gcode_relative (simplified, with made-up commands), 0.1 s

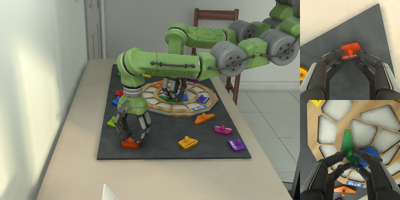R 536 103 46, 0 0 -100, -53 -85 0, 7, tips 18 -11 146, 18 12 146, -18 6 144, -18 -5 144. L 639 425 36, 0 0 -100, 96 -27 0, 27, tips 18 21 147, 18 -21 147, -18 -21 146, -18 21 147. Base. Camera 430 1423 632, 14 -90 -42, -99 -16 2

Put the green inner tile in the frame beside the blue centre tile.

T1 G91 G1 X0.0 Y0.0 Z0.0 A0.0 B0.0 C0.0 S0.0
T1 M100 (thumb) 0.0 -3.5 2.0
T1 M100 (index) 0.0 5.0 2.5
T1 M100 (middle) 0.0 3.5 2.0
T1 M100 (ring) 0.0 -3.5 2.1
T2 G91 G1 X0.3 Y0.3 Z-0.6 A0.0 B0.0 C0.0 S23.4
T2 M100 (thumb) 0.0 -3.0 0.0
T2 M100 (index) 0.0 3.0 0.0
T2 M100 (middle) 0.0 2.1 -0.2
T2 M100 (ring) 0.0 -3.2 0.0
